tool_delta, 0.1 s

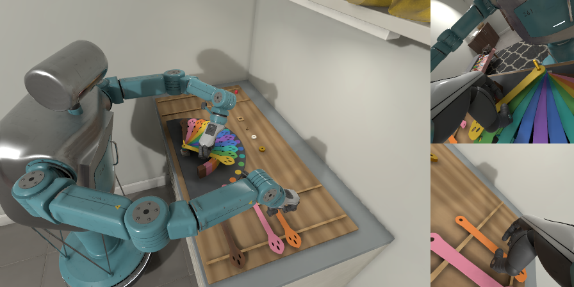R 215 682 429, 0 100 0, 95 0 32, 12, tips 18 28 106, 17 66 108, 6 43 74. L -24 660 665, 0 100 0, 44 0 90, 6, tips 17 -31 106, 18 -61 107, 6 -44 70. Base. Camera 719, 1 67 74, 100 -1 0

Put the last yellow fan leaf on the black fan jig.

R500500500500500500499t500500500i500500500m500500500 L500500500500500500499t500499500i500501499m500500500 B500500500
